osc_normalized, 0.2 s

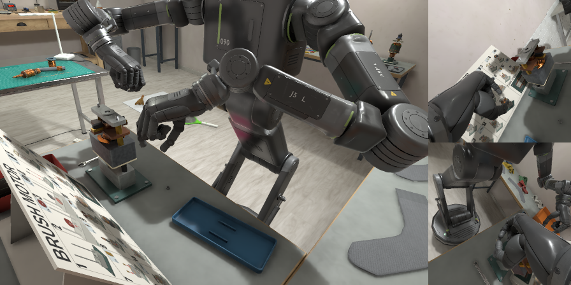R 322 -182 1014, 1 0 -100, -49 87 -1, 1, tips 18 34 106, 19 55 107, 7 45 64, -10 42 58, -22 41 52. L 438 103 1017, 25 -17 -95, -78 55 -31, 15, tips 15 -26 124, 15 -68 125, 7 -44 74, -10 -40 66, -21 -39 60. Base. Camera 694 490 1303, -64 -56 -52, -69 72 6

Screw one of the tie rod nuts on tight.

[0.125, 0.070, 0.152, 0.000, 0.000, 0.000, 1.00, 0.000, 0.000, 0.000, 0.000, 0.000, 0.000, 0.000, 0.000, 0.000, 0.000, 0.000, 0.000, 0.000, 0.000, 0.000, 0.000, 0.000, 0.000, 0.000, 0.000, 0.000, 0.69, 0.000, 0.000, 0.000, 0.000, 0.000, 0.000, 0.000, 0.000, 0.000, 0.000, 0.000, 0.000, 0.000, 0.000, 0.000, 0.000, 0.000, 0.000]
